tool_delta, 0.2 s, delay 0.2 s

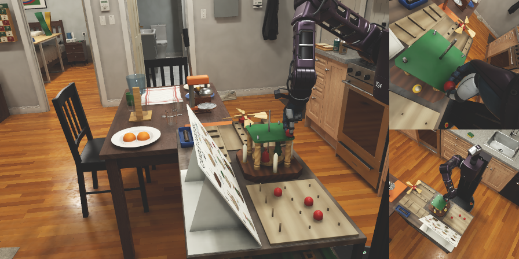R 302 452 973, -2 97 -26, 2 26 97, 18, tips 12 23 104, 20 54 105, 5 54 105, -8 36 47, -18 35 43. Base. Camera 617, -2 40 91, 100 5 0

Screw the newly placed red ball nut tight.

R501500502500483440510t500494500i500507500m500507500r500500500l500500501 B500500500
